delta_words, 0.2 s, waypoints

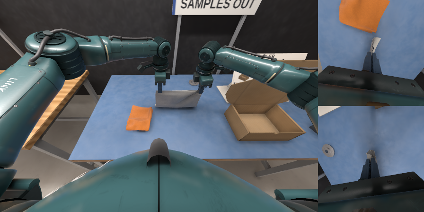R 221 369 435, 16 98 11, 0 11 -99, 3. L 5 363 432, -1 100 1, 1 -1 100, 2. Base. Head 0 49. Camera 527, 0 75 66, 100 0 0

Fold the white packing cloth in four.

R right 1 down 36 near 37 tipaway 7 cw 1 open 1 L left 1 down 40 near 38 tipaway 0 close 2 B500500500 E500500
